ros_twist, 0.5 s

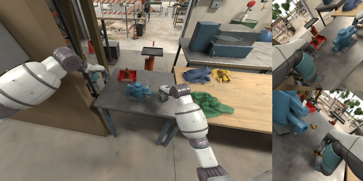R 677 -337 0, 7 0 -100, 100 -3 7, 5, tips 24 39 133, 27 74 135, 8 54 93. L 737 103 194, 0 0 -100, -80 60 0, 61, tips 21 -17 153, 33 -99 155, 9 -99 155. Base. Head -12 45. Camera 204 -17 624, 69 -15 -71, -21 -98 0

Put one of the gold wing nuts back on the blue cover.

right_twist: {linear: {x: 0.011, y: 0.041, z: 0.093}, angular: {x: 0.00, y: 0.00, z: 0.05}}
right_gripper: {position: 0.000}
right_thumb: {thumb_x: 0.001, thumb_y: 0.006, thumb_z: -0.002}
right_index: {index_x: 0.001, index_y: -0.006, index_z: -0.003}
right_middle: {middle_x: 0.000, middle_y: -0.001, middle_z: -0.013}
left_twist: {linear: {x: 0.000, y: 0.000, z: 0.000}, angular: {x: 0.00, y: 0.00, z: 0.00}}
left_gripper: {position: 0.061}
left_thumb: {thumb_x: 0.000, thumb_y: 0.000, thumb_z: 0.000}
left_index: {index_x: 0.000, index_y: 0.000, index_z: 0.000}
left_middle: {middle_x: 0.000, middle_y: 0.000, middle_z: 0.000}
cmd_vel: {linear: {x: 0.000, y: 0.000}, angular: {z: 0.000}}
head: {pan: 0.00, tilt: 0.00}
